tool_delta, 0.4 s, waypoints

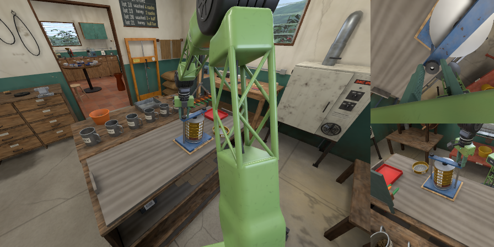R -8 428 724, 0 100 0, 100 0 8, 37. Base. Head -10 33. Camera 681, 0 54 84, 100 0 0

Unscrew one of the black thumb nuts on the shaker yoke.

R500500501500500524499 B500500500 E498500
